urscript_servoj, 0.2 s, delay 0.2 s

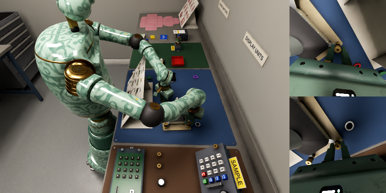R joints 78 40 -95 72 -122 85 131, 534 -294 60, 0 0 -100, 85 -53 0, 20. L joints 80 -12 -106 60 110 -86 -54, 439 -103 60, 0 0 -100, -46 89 0, 21. Torso joints 418. Base. Camera 215 -793 848, 11 69 -71, 98 -20 -5
servoj([1.3579, 0.6965, -1.6612, 1.2511, -2.1237, 1.4835, 2.2880]) # right
rq_move(208) # right
servoj([1.4004, -0.2013, -1.8416, 1.0394, 1.9140, -1.5047, -0.9424]) # left
rq_move(206) # left
set_torso([0.418])
set_base([0.000, 0.000, 0.0000])

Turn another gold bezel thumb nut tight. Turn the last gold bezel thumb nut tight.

servoj([1.3220, 0.6993, -1.6006, 1.2539, -2.1743, 1.5169, 2.7463]) # right
rq_move(174) # right
servoj([1.3754, -0.1944, -1.8019, 1.0388, 1.8825, -1.5370, -1.4517]) # left
rq_move(171) # left
